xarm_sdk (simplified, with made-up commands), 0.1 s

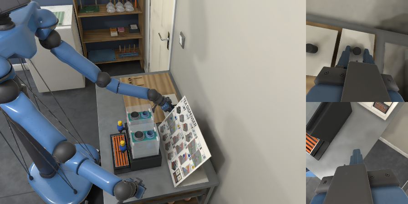R 684 -332 81, 24 52 -82, 91 -42 0, 0. L 800 262 37, 63 23 -74, 34 -94 0, 40. Base. Camera 785 -861 1194, -8 71 -70, 99 14 3
right.set_servo_cartesian([683.9, -332.1, 81.2, 179.9, -34.9, 65.1])
right.set_gripper_position(0)
left.set_servo_cartesian([800.4, 261.6, 37.1, 179.8, -42.2, 20.3])
left.set_gripper_position(362)
base.move(0.0, 0.0, 0.0)

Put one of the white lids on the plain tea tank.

right.set_servo_cartesian([684.0, -332.1, 81.0, 179.9, -34.9, 65.1])
right.set_gripper_position(1)
left.set_servo_cartesian([800.3, 261.8, 36.6, 179.7, -42.2, 20.2])
left.set_gripper_position(145)
base.move(0.0, -0.1, 0.0)
